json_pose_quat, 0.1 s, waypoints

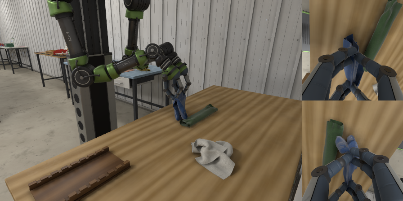R 445 114 980, 16 7 -98, -91 -38 -18, 0, tips 0 -9 145, 12 3 146, -12 3 146. L 427 206 981, 17 3 -98, 97 18 18, 0, tips 0 12 144, 12 -1 146, -12 -6 146. Base. Camera 974 -609 1279, -65 68 -34, 73 69 -1
{"right": {"position": [0.445, 0.114, 0.980], "rotation": [0.075, -0.828, 0.553, -0.048], "gripper": 0.000, "thumb": [0.000, -0.009, 0.145], "index": [0.012, 0.003, 0.146], "middle": [-0.012, 0.003, 0.146]}, "left": {"position": [0.427, 0.206, 0.981], "rotation": [0.057, 0.636, 0.767, 0.068], "gripper": 0.000, "thumb": [0.000, 0.012, 0.144], "index": [0.012, -0.001, 0.146], "middle": [-0.012, -0.006, 0.146]}, "base": [0.000, 0.000, 0.000]}

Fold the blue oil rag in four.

{"right": {"position": [0.429, 0.109, 0.963], "rotation": [0.076, -0.828, 0.553, -0.050], "thumb": [0.000, 0.006, 0.137], "index": [0.012, -0.008, 0.141], "middle": [-0.012, -0.009, 0.140]}, "left": {"position": [0.410, 0.202, 0.963], "rotation": [0.059, 0.636, 0.766, 0.069], "thumb": [0.000, -0.002, 0.137], "index": [0.012, 0.011, 0.140], "middle": [-0.012, 0.005, 0.141]}}
